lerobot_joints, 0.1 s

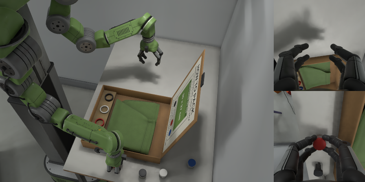R joints 11 -26 38 76 146 107 46, 377 -255 37, 0 0 -100, 1 100 0, 13, tips 19 -13 146, 18 15 146, -18 15 146, -18 -15 146. L joints 19 -23 47 88 133 133 -74, 424 307 180, 12 0 -99, 99 -11 12, 59, tips 19 38 147, 18 -37 146, -18 -37 147, -18 37 147. Torso joints 837. Base. Camera 575 -666 1220, -14 58 -80, 97 23 0
{"right_j1.pos": 10.9, "right_j2.pos": -25.7, "right_j3.pos": 37.9, "right_j4.pos": 75.8, "right_j5.pos": 146.0, "right_j6.pos": 106.7, "right_j7.pos": 45.7, "right_grip.pos": 10, "right_thumb_x.pos": 18.7, "right_thumb_y.pos": -13.4, "right_thumb_z.pos": 146.2, "right_index_x.pos": 18.4, "right_index_y.pos": 15.5, "right_index_z.pos": 146.0, "right_middle_x.pos": -18.4, "right_middle_y.pos": 14.7, "right_middle_z.pos": 146.1, "right_ring_x.pos": -18.4, "right_ring_y.pos": -14.7, "right_ring_z.pos": 145.8, "left_j1.pos": 19.5, "left_j2.pos": -23.5, "left_j3.pos": 47.4, "left_j4.pos": 88.1, "left_j5.pos": 133.4, "left_j6.pos": 133.2, "left_j7.pos": -73.9, "left_grip.pos": 47, "left_thumb_x.pos": 18.7, "left_thumb_y.pos": 37.5, "left_thumb_z.pos": 146.6, "left_index_x.pos": 18.4, "left_index_y.pos": -37.1, "left_index_z.pos": 146.4, "left_middle_x.pos": -18.4, "left_middle_y.pos": -37.2, "left_middle_z.pos": 146.7, "left_ring_x.pos": -18.4, "left_ring_y.pos": 37.5, "left_ring_z.pos": 146.6, "t1.pos": 837.0, "forward.pos": 0.0, "left.pos": 0.0, "turn_left.pos": 0.0}

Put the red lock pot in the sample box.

{"right_j1.pos": 10.9, "right_j2.pos": -25.7, "right_j3.pos": 37.9, "right_j4.pos": 75.8, "right_j5.pos": 146.0, "right_j6.pos": 106.8, "right_j7.pos": 45.7, "right_grip.pos": 0, "right_thumb_x.pos": 18.3, "right_thumb_y.pos": -5.8, "right_thumb_z.pos": 143.4, "right_index_x.pos": 18.4, "right_index_y.pos": 4.1, "right_index_z.pos": 141.7, "right_middle_x.pos": -18.4, "right_middle_y.pos": 3.5, "right_middle_z.pos": 142.1, "right_ring_x.pos": -18.4, "right_ring_y.pos": -5.0, "right_ring_z.pos": 142.7, "left_j1.pos": 19.5, "left_j2.pos": -23.5, "left_j3.pos": 47.4, "left_j4.pos": 88.1, "left_j5.pos": 133.4, "left_j6.pos": 133.2, "left_j7.pos": -73.9, "left_grip.pos": 46, "left_thumb_x.pos": 18.7, "left_thumb_y.pos": 37.5, "left_thumb_z.pos": 146.6, "left_index_x.pos": 18.4, "left_index_y.pos": -36.8, "left_index_z.pos": 146.4, "left_middle_x.pos": -18.4, "left_middle_y.pos": -37.8, "left_middle_z.pos": 146.6, "left_ring_x.pos": -18.4, "left_ring_y.pos": 37.1, "left_ring_z.pos": 146.5, "t1.pos": 837.0, "forward.pos": -0.1, "left.pos": 0.0, "turn_left.pos": 0.0}
